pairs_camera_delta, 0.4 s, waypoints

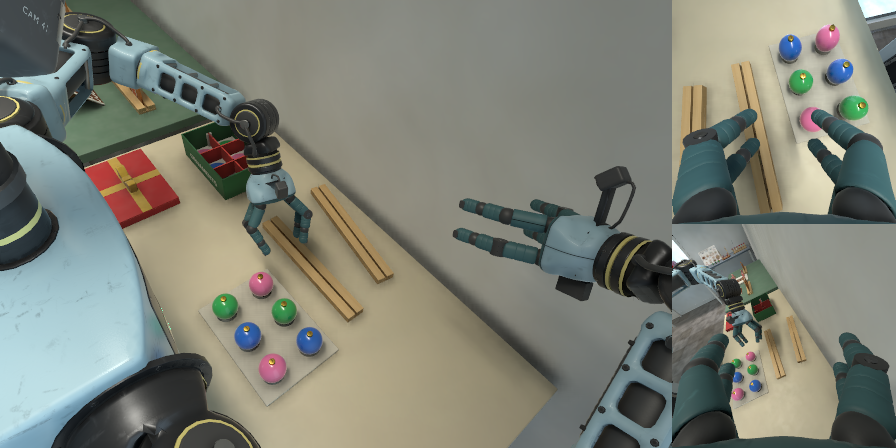R 215 -5 543, -48 -30 82, 87 -2 50, 112, tips 19 -66 131, 19 66 131, -19 66 131, -19 -66 131. L -102 28 797, 16 93 34, -91 28 -32, 56, tips 19 36 131, 19 -36 131, -19 -36 131, -19 36 131. Base. Camera 743, 7 -66 -75

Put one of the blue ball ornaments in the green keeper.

R: position x=+0 y=+0 z=+0 | L: position x=-49 y=+114 z=-75 rotation rx=-5.3 ry=+17.7 rz=+20.4 thumb thumb_x=+0 thumb_y=+0 thumb_z=+0 index index_x=+0 index_y=+0 index_z=+0 middle middle_x=+0 middle_y=+0 middle_z=+0 ring ring_x=+0 ring_y=+0 ring_z=+0 | base forward=+0 left=+0 turn_left=+0.0
